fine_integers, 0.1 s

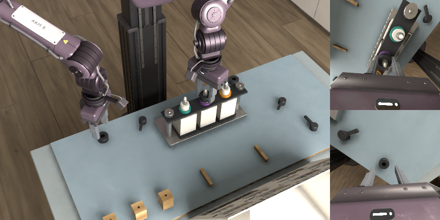R 341 -346 923, 0 0 -100, 70 -71 0, 52. L 428 -37 997, 0 0 -100, -93 -36 0, 34. Base. Camera 1178 -545 1933, -60 30 -74, 45 89 -1
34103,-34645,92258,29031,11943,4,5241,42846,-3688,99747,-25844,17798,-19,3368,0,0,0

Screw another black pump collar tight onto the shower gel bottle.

34121,-34632,92263,29029,11943,1,5241,42785,-3717,99800,-22073,22310,-6,2240,0,-4,0
